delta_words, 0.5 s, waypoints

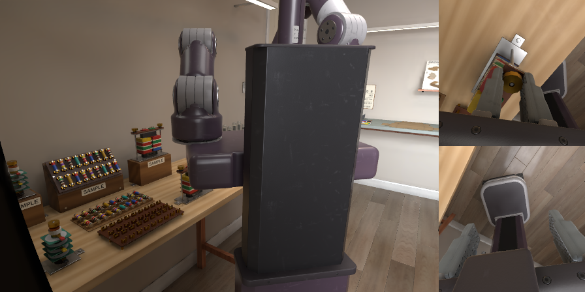R 187 195 1015, 0 100 0, 99 0 16, 94. L -62 347 1122, -1 100 0, 96 1 -27, 25. Base. Camera 498, 0 26 97, 100 0 0

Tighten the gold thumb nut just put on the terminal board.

R left 1 tipaway 0 L down 1 away 1 tipnear 1 cw 51 close 10 B500500500
